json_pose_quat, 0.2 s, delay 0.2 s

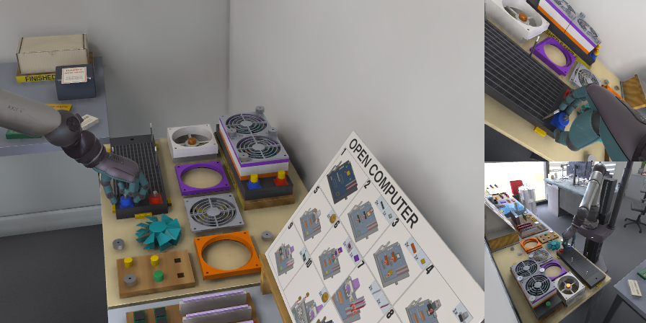R 459 84 49, -1 0 -100, 99 -14 -1, 35, tips 15 22 124, 24 72 125, 7 72 125, -10 41 62, -22 40 56. Base. Camera 245 -1001 848, 36 76 -54, 91 -41 2
{"arm": {"position": [0.459, 0.084, 0.049], "rotation": [0.004, -0.756, -0.655, 0.002], "gripper": 0.035, "thumb": [0.015, 0.022, 0.124], "index": [0.024, 0.072, 0.125], "middle": [0.007, 0.072, 0.125], "ring": [-0.010, 0.041, 0.062], "little": [-0.022, 0.040, 0.056]}, "base": [0.000, 0.000, 0.000]}

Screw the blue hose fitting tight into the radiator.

{"arm": {"rotation": [0.001, -0.627, -0.779, 0.002], "gripper": 0.034, "index": [0.023, 0.071, 0.125], "ring": [-0.010, 0.041, 0.066], "little": [-0.022, 0.040, 0.058]}}
